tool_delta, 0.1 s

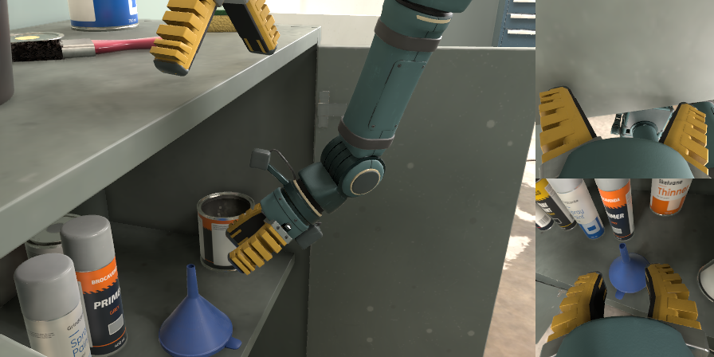R -42 378 611, -79 60 -10, -12 2 99, 47. L -46 97 499, 0 100 0, 62 0 79, 87. Camera 524, 0 41 91, 100 0 0

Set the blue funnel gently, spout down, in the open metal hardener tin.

R498499514501503498499 L500500500500500500501
